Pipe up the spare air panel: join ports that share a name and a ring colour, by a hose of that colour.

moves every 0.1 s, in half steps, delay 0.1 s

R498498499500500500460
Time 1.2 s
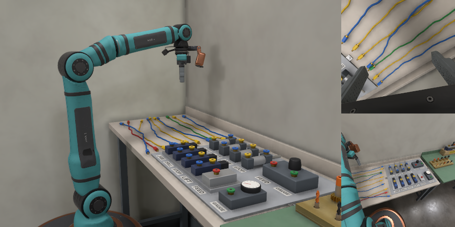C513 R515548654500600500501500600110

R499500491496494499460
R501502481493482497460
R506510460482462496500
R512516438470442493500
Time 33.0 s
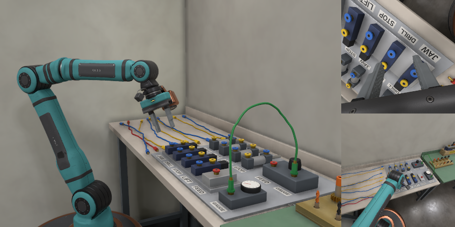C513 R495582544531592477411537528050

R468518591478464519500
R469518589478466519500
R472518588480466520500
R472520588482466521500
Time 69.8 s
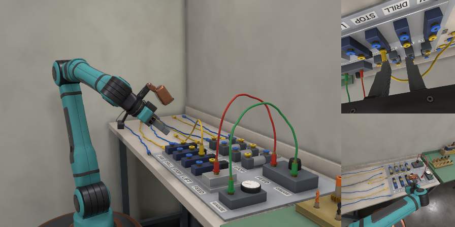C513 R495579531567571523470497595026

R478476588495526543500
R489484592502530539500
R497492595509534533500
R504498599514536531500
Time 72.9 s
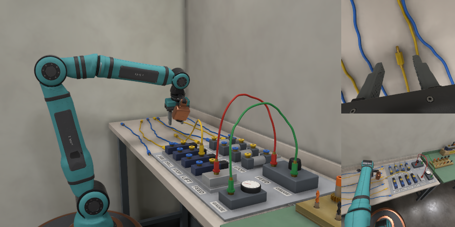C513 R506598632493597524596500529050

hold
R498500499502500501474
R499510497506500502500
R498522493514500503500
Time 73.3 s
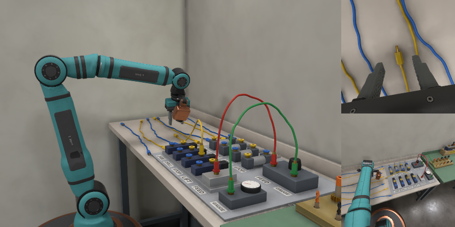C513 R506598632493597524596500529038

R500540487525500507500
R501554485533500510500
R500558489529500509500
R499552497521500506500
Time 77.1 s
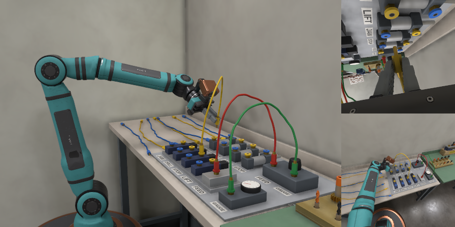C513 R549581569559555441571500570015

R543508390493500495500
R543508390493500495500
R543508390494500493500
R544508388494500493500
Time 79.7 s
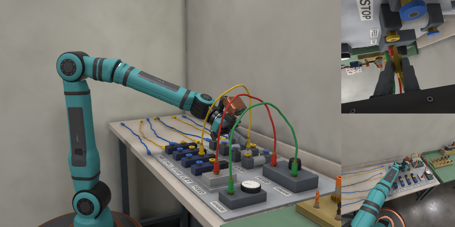C513 R569589522563545437571501571015

R500516500
R498518499
R498518499
R498522499502500501500
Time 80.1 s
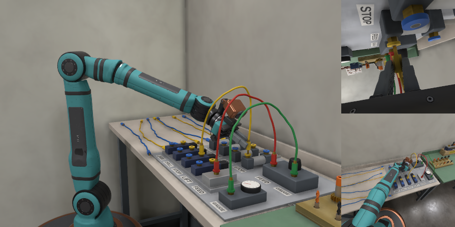C513 R569592521563545437571501571015

R500528500503500503500
R501538498507500505500
R501538496506500507500
R501536496506500507500
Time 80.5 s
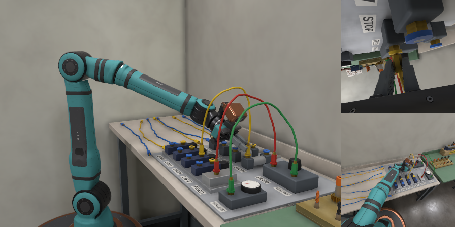C513 R569596521563546437571500571015

R501532496
R501530496
R501514498503500503500
R498498499500500500500
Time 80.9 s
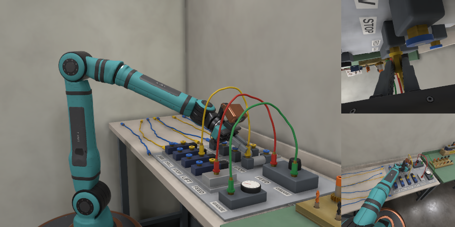C513 R569596522563545437571500571015

R498494499
R498494499498500499500
hold
hold
hold
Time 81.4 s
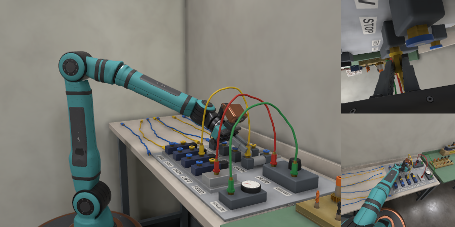C513 R569596522563545437571501571015

hold
R498494499501500498511
hold
hold
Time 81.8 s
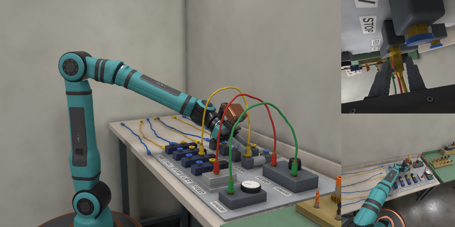C513 R569596521563545437571500571026

hold
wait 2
R484488515
R469478531497500503500
R447464555491494514500
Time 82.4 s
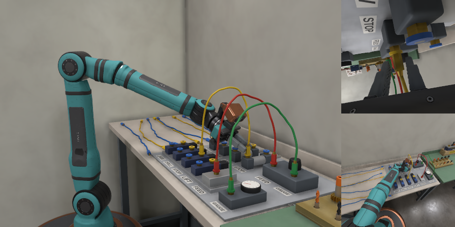C513 R568595522563545437571500571026

R433460571484486526500
R427462582472472545500
R426466585462462561500
R426470590456452573500
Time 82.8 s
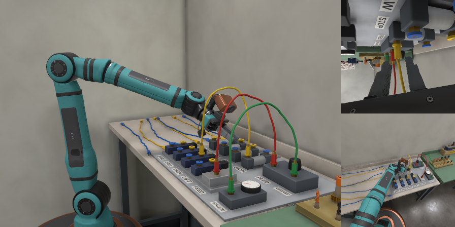C513 R558589534561548437562519576026

R425472594454446579500
R419472598454440583500
R415472603453434585500
R412472606453428587524
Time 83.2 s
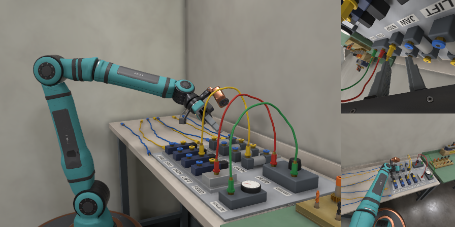C513 R546585549556558441521559578026

R410478610454422590500
R409488611456418590500
R409502611456414588500
R407516613459410587500
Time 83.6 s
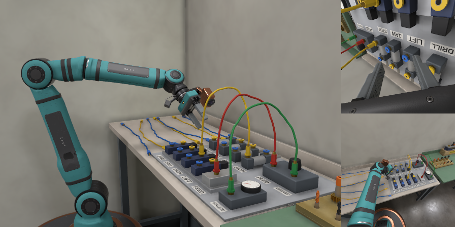C513 R531582566548569447457572554050

R407526613462406586500
R407532613464404585500
R407534613467402582500
R408536611473400579500
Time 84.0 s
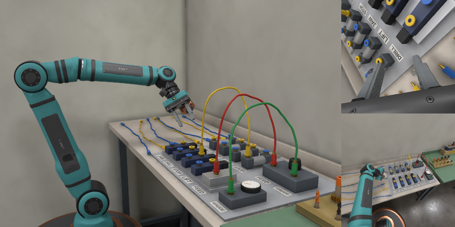C513 R516586585539579453411546504050

R413540602477404573500
R427546588483414562500
R451554557488440543500
R474554529495464526500
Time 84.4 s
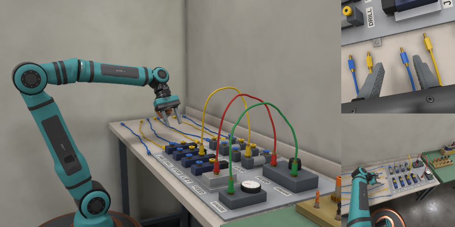C513 R503593601530587460413508452050

R490540509
R497522503
hold
hold
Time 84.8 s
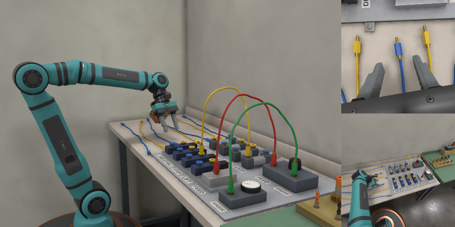C513 R501599603527588461418500443050

hold
R499500497500500500474
R503512493500502500500
R508526484498504499500
R513542477498506499500
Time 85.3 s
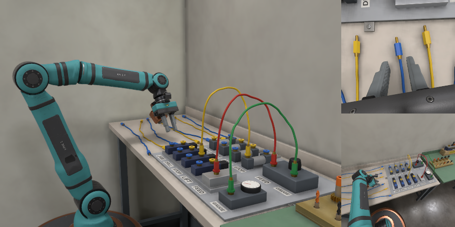C513 R501600603527588461418500443024

R517552472498506499500
R517550472499506497500
R514544475
R510536480
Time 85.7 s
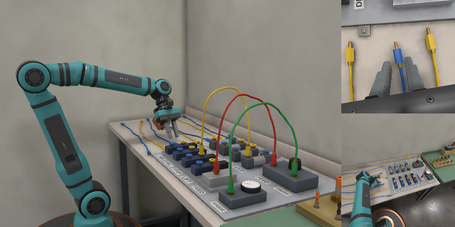C513 R504607599526588460416500446024

R507530486
R503520491
R502510494
hold
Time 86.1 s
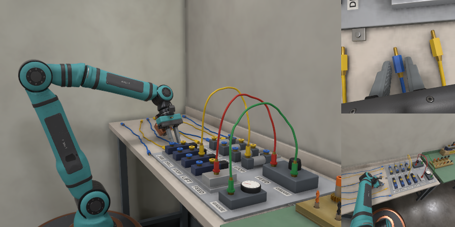C513 R506613596526588459416500446024

hold
R498498499500500500476
hold
hold
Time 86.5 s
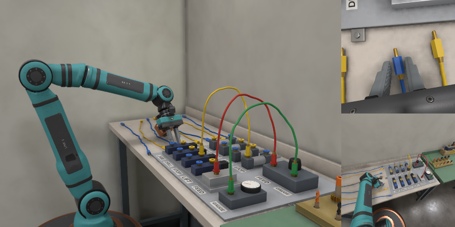C513 R506614595526588459416500446017

hold
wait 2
R498474499
R498448495503504497500
R499420474516514487500
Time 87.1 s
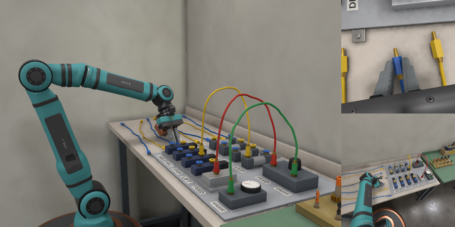C513 R506612595526588459416500446015

R499410451528528476500
R497422433539536470500
R497444427544540467500
R498460425547542466500
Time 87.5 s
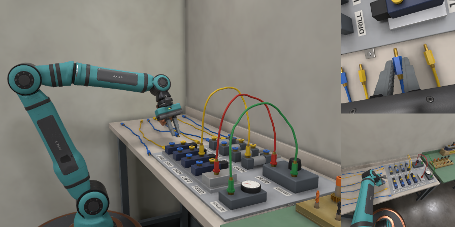C513 R506599588531590470410518461015

R500468425546542468500
R499472427547540471500
R499474429546538474500
R500474432547538477500
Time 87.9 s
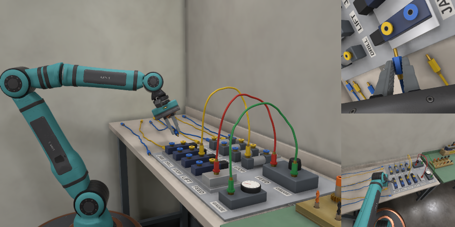C513 R506594576541590486409540491015

R500474432546538479500
R500474432546538481500
R500476432547536483500
R500476432548534486500
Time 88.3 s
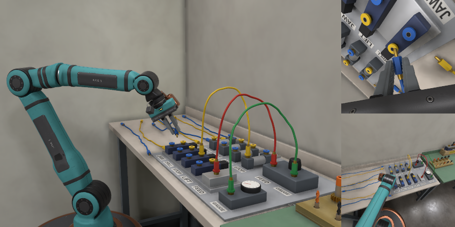C513 R506590565550586500416549522015

R500476432550534487500
R502476430552534487500
R501474430554534488500
R500472425559536492500
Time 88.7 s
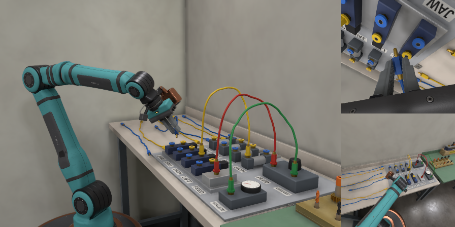C513 R506587554558580514426544551015

R500470419562536493500
R500470415569536494500
R509476407569536492500
R522486400569536487500
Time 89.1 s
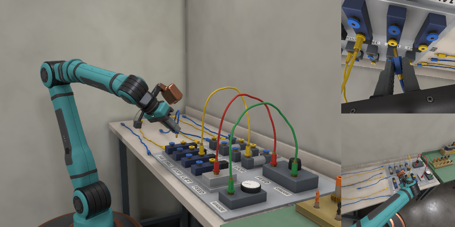C513 R506582541566570529441524577015

R540504399559534484500
R551522410542528479500
R549538433525522479500
R534546459510514485500
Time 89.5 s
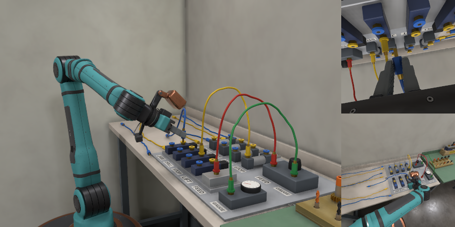C513 R513583525577553536457502590015

R518540479
hold
R501510498
hold
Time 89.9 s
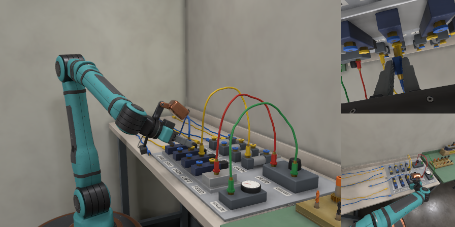C513 R517589521581548534461501592015

hold
hold
R497504501503500499500
R497510501504500500500
R497516501
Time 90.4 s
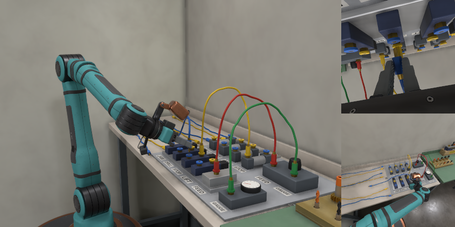C513 R517590521581548534461501592015

R497518501
R497520501
R499522502
R499530502499500504500
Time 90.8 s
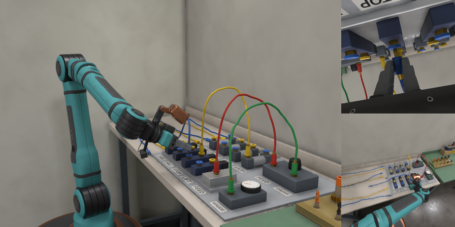C513 R517593521581547534461500592015

R501538503497500507500
R503538503497500509500
R503536503497500509500
R503532503
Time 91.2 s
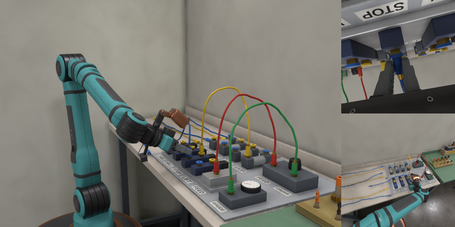C513 R517596521581548534461500592015

R503530503
R501514503500500504500
R499498502502500501500
R497494501503500499500
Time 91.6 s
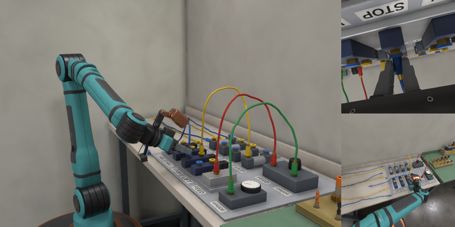C513 R517596521581548534462500592015

hold
hold
hold
R497494501501500498511
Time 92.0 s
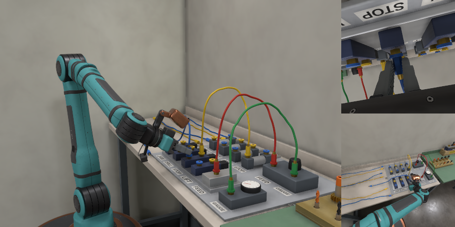C513 R517596521581548534462500592015

hold
hold
hold
hold
hold
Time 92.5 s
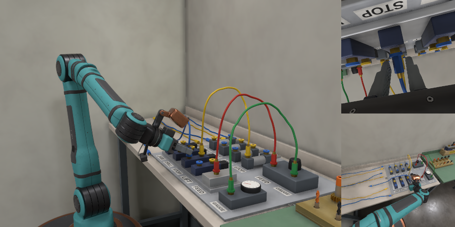C513 R516596521581547534462500592026

R481488493
R462476488
R434456482499500504500
R415442488497500507500
R406428516492504522500
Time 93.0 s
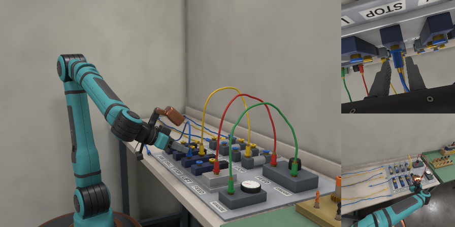C513 R512593520581547534462500592026

R409424549489508536500
R426432577484514549500
R445446590484520554500
R461458594484524554500
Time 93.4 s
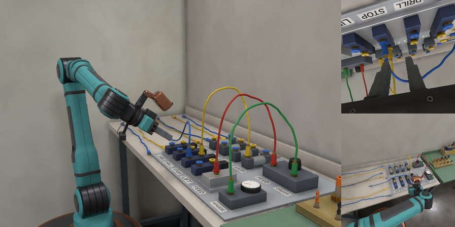C513 R498582525573562529465498594026

R471468594493526548500
R478478592499528542500
R485484591504532540500
R492492597511536538500
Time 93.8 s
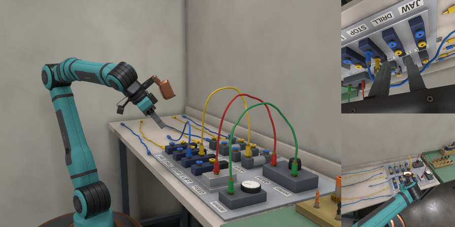C513 R492576541555582516479495598026

R498500604521542536500
R504508610528546534500
R508512616532550535500
R509516619532552535500
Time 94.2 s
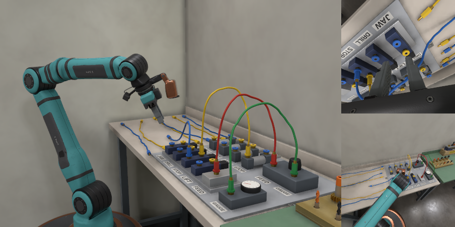C513 R492576557540591513503485599026

R510518621531554537524
R510522623528556538500
R510524628528560540500
R512530635527562542500
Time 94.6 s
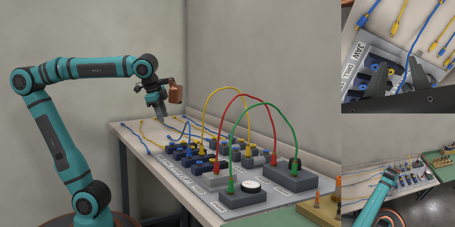C513 R493579576525595518536473589046

R513534643527566547500
R514540650524570551500
R513542654522572555500
R511548649518568554500
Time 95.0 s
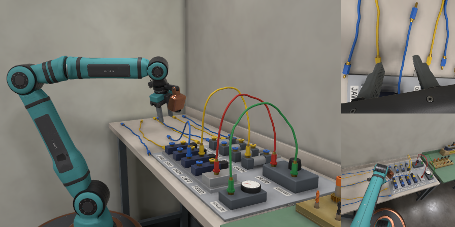C513 R496584599510596525572476565050

R509552636513562550500
R506556605509546538500
R502558569506528524500
R498546535
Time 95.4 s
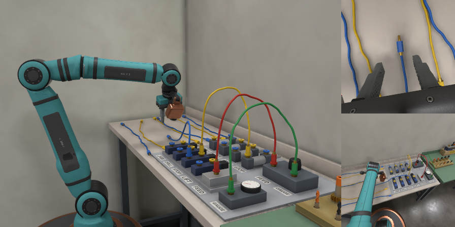C513 R498592621493595531594495534050

hold
R498510506
hold
hold
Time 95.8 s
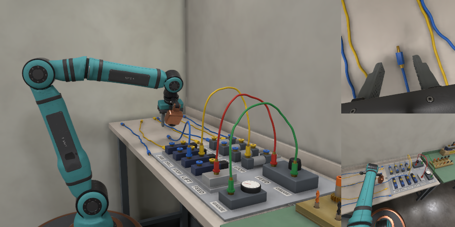C513 R497598625490594533596499529050

hold
hold
R500520496506502502474
R500544494509502503500
R502562494511502504500
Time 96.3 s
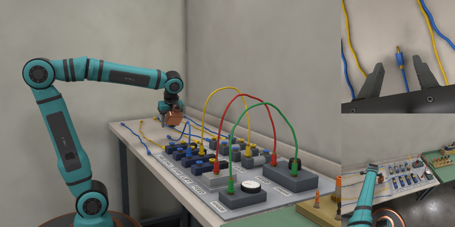C513 R498600625490593535596500529050

R501566498509502503500
R497560503
R495550509504500501500
R495532509
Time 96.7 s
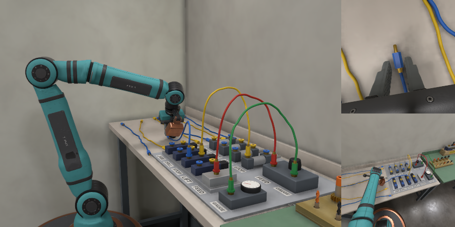C513 R498611625488591540596500528024

hold
hold
hold
R498498499501500498476
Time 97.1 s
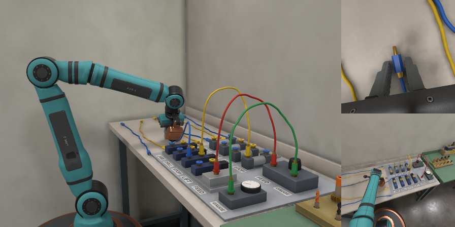C513 R498614626488591540596500528024

hold
hold
hold
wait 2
R500476500
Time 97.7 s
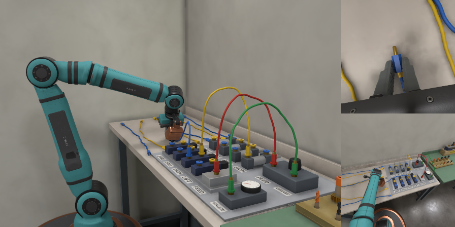C513 R498614626489591540596500528015

R503452499496500499500
R521424491486500497500
R541410481472500494500
R573416465453502489500
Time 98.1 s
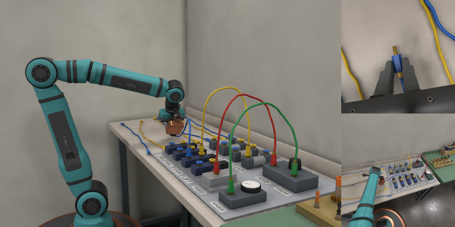C513 R499606625490592537596500528015

R598432453436502483500
R616444447427502479500
R625450444421500477500
R628452443419500476500
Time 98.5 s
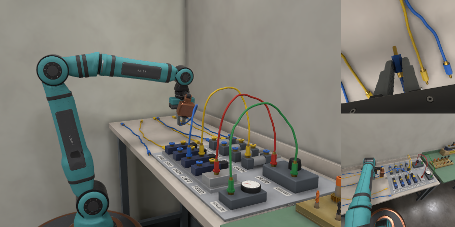C513 R515595618498600503596501527015

R628452443417500476500
R626452442417502476500
R627452440417502476500
R626452438417502476500
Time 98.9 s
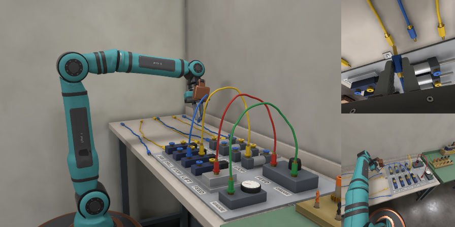C513 R536588609510591459597501526015

R624456437421500477500
R610464428433500479500
R593476417449498483500
R572486403464498489500
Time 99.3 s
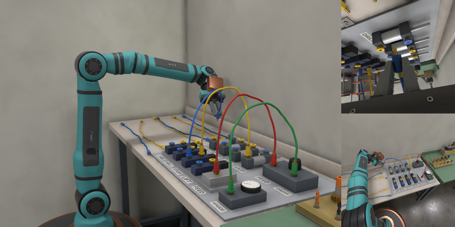C513 R555581598519565427597500525015

R559496394477498494500
R550502388484500496500
R546506387489500496500
R544506386491500497500
